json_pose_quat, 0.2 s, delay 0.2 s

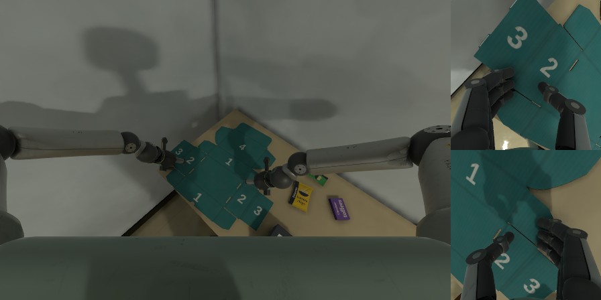R 424 -138 30, 30 21 -93, 6 -98 -20, 40, tips 0 -30 144, 23 28 146, 0 28 146, -23 27 147. L 525 239 31, 30 -22 -93, -7 -98 21, 40, tips 0 30 145, 23 -28 146, 0 -28 146, -23 -28 146. Base. Head 0 57. Camera 124 1 774, 54 0 -84, 0 -100 0
{"right": {"position": [0.424, -0.138, 0.030], "rotation": [0.105, -0.983, -0.013, -0.152], "gripper": 0.040, "thumb": [0.000, -0.030, 0.144], "index": [0.023, 0.028, 0.146], "middle": [0.000, 0.028, 0.146], "ring": [-0.023, 0.027, 0.147]}, "left": {"position": [0.525, 0.239, 0.031], "rotation": [0.108, 0.982, -0.018, 0.155], "gripper": 0.040, "thumb": [0.000, 0.030, 0.145], "index": [0.023, -0.028, 0.146], "middle": [0.000, -0.028, 0.146], "ring": [-0.023, -0.028, 0.146]}, "base": [0.000, 0.000, 0.000], "head": [0.000, 0.995]}

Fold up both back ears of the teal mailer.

{"right": {"position": [0.475, -0.156, 0.029], "rotation": [0.105, -0.982, -0.014, -0.155], "gripper": 0.039, "ring": [-0.023, 0.036, 0.148]}, "left": {"position": [0.491, 0.235, 0.029], "rotation": [0.110, 0.982, -0.018, 0.154], "index": [0.023, -0.027, 0.146], "middle": [0.000, -0.027, 0.146], "ring": [-0.023, -0.031, 0.147]}}
